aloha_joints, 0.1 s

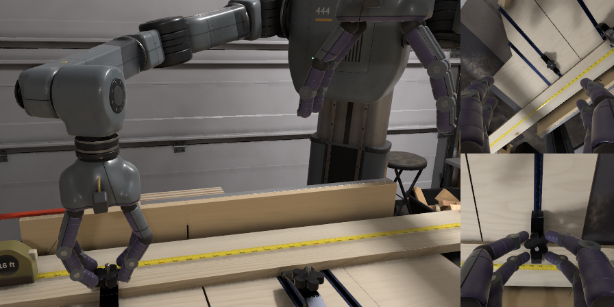R joints 77 19 -81 39 -100 83 -118, 790 -94 96, 1 0 -100, 74 -67 1, 28, tips 22 -23 176, 22 23 176, -22 23 176, -22 -23 176. L joints 110 49 -98 88 -79 98 -51, 617 243 345, 1 0 -100, 0 -100 0, 151, tips 22 88 176, 22 -88 176, -22 -88 176, -22 88 176. Torso joints 784. Camera 1192 355 449, -83 -48 -29, -50 87 1
[1.920, 0.860, -1.718, 1.541, -1.387, 1.711, -0.897, 1.00, 0.022, 0.088, 0.176, 0.022, -0.088, 0.176, -0.022, -0.088, 0.176, -0.022, 0.088, 0.176, 1.346, 0.326, -1.407, 0.681, -1.745, 1.444, -2.059, 0.18, 0.022, -0.023, 0.176, 0.022, 0.023, 0.176, -0.022, 0.023, 0.176, -0.022, -0.023, 0.176, 0.784]

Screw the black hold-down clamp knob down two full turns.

[1.918, 0.857, -1.718, 1.538, -1.386, 1.710, -0.898, 1.00, 0.022, 0.088, 0.176, 0.022, -0.088, 0.176, -0.022, -0.088, 0.176, -0.022, 0.088, 0.176, 1.338, 0.312, -1.409, 0.656, -1.749, 1.434, -2.017, 0.07, 0.022, -0.020, 0.175, 0.022, 0.018, 0.174, -0.022, 0.018, 0.174, -0.022, -0.018, 0.174, 0.784]
